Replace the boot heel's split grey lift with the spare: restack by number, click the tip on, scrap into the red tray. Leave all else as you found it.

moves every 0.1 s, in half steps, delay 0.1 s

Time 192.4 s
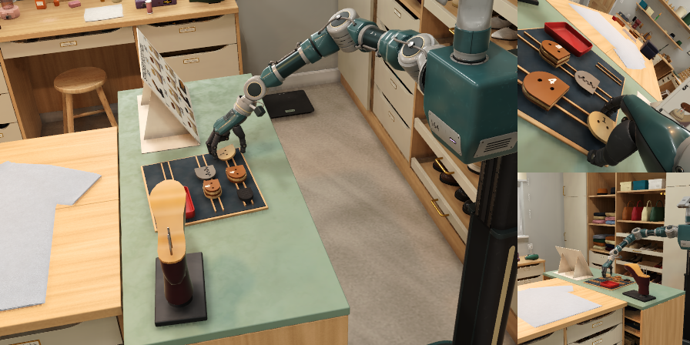C534 R460780689499600500404499472073t516503625i523591625m506591625r490540566l479539560e553688697

R494498494
hold
hold
R503496498
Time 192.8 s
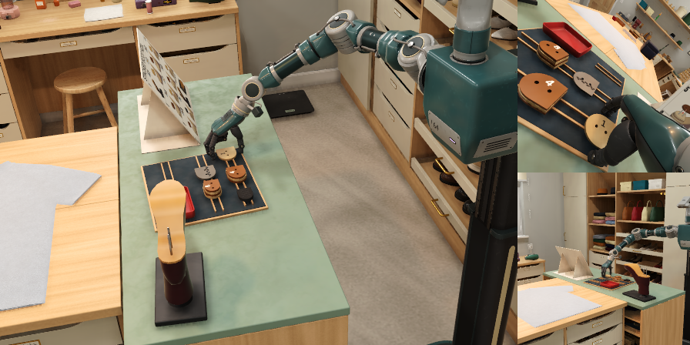C534 R459780688499600500404499472073t515503625i523591625m506591625r490540566l479539560e552688697

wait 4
R502496499t500504500i500495500m500495500
R501496502
Rt500504500i500495500m500495500
Rt500504500i500495500m500495500
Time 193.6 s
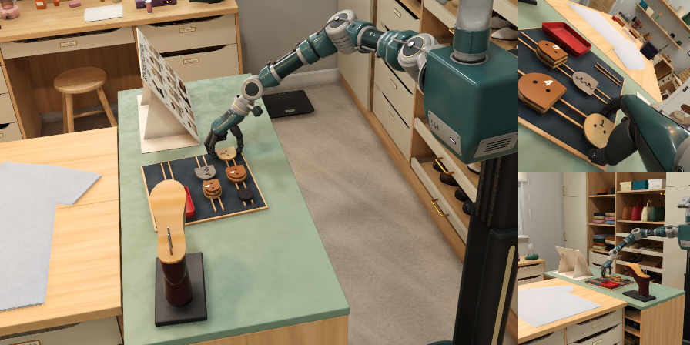C534 R458780689499600500404499472065t515506625i523586625m506586625r490540566l479539560e552688697

Rt500504500i500495500m500495500
Rt500504500i500495500m500495500
Rt500504500i500495500m500495500
Rt500501500i500499500m500499500
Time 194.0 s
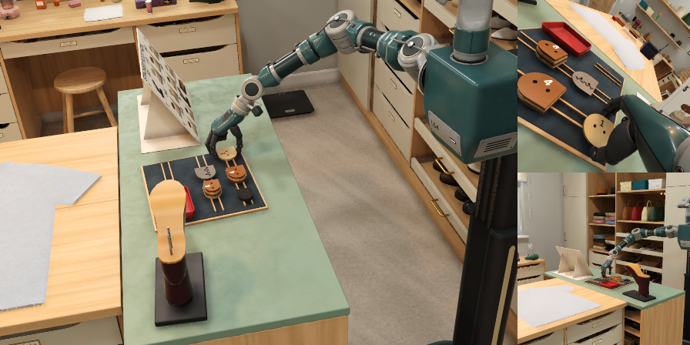C534 R458780689499600500404499472057t515509625i524580626m506580625r490540566l479539560e552688697

Rt501508500i500497500m500497500r500500499l500500499
Rt501517498i500494499m500494498r500500497l500500497
Rt501522498i499491499m500491498
Ri499490499r500500497l501500497
Rt501521497i499488499m499488498r500500497
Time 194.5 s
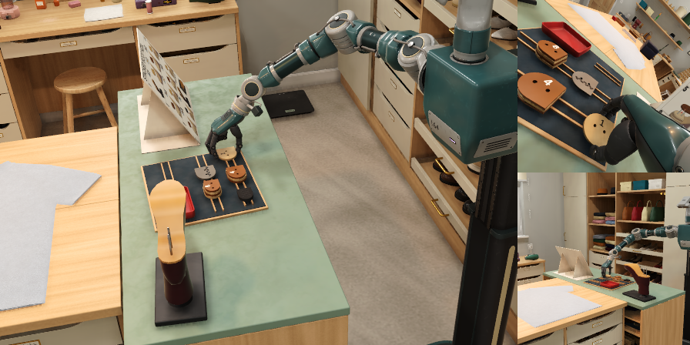C534 R458780689499600500404499472054t515511625i524581625m507581625r490540563l479539556e552688697

Rl501501498
R502494496r500500497l500500498
R502484496
R502468496t501522497m500490498r500501497l500500498
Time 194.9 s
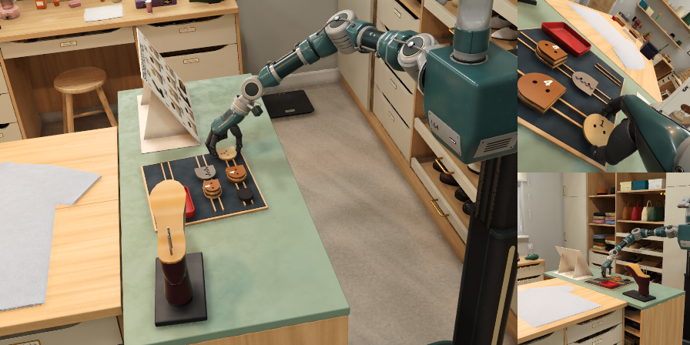C534 R458779689499600500404499472054t515511624i524580626m506580625r490540560l479540554e552688697

R503442493
R503422482
R500418453500502500500r499501498l500501499
R496426420500504500500
